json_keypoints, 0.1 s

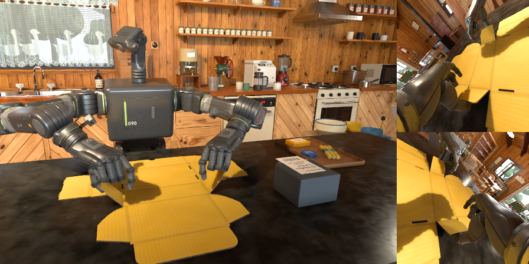R 645 -123 45, 15 21 -97, 55 79 26, 42, tips 15 8 118, 15 85 119, 6 43 75, -10 40 66, -21 39 59. L 645 127 45, 15 -21 -97, -55 79 -26, 42, tips 15 -7 118, 15 -86 119, 6 -43 75, -10 -40 66, -21 -39 59. Base. Camera 1272 -116 353, -92 29 -27, 30 95 1
{"right": {"points": [627.1, -148.4, 161.1, 627.8, -147.3, 37.2, 662.0, -98.4, 53.2], "thumb": [15.0, 7.6, 118.0], "index": [15.4, 85.5, 119.1], "middle": [6.4, 43.3, 74.7], "ring": [-9.6, 40.0, 66.4], "little": [-20.8, 39.0, 59.2]}, "left": {"points": [627.8, 152.2, 161.1, 628.4, 151.2, 37.1, 662.6, 102.0, 53.2], "thumb": [14.7, -7.3, 117.8], "index": [15.4, -85.5, 119.0], "middle": [6.4, -43.2, 74.7], "ring": [-9.6, -40.2, 66.4], "little": [-20.8, -39.0, 59.2]}, "base": [0.0, 0.0, 0.000]}

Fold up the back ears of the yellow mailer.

{"right": {"points": [629.8, -114.4, 175.6, 628.8, -116.2, 51.8, 664.7, -68.5, 66.0], "thumb": [15.1, 7.7, 117.9], "middle": [6.4, 43.3, 74.8], "ring": [-9.7, 40.2, 65.9], "little": [-20.6, 39.0, 59.1]}, "left": {"points": [629.6, 117.7, 175.6, 627.9, 119.0, 51.7, 664.4, 71.2, 66.1], "thumb": [14.7, -7.4, 117.7], "middle": [6.4, -43.2, 74.5], "ring": [-9.7, -40.4, 65.9], "little": [-20.6, -39.0, 59.1]}, "base": [0.0, 0.2, 0.000]}
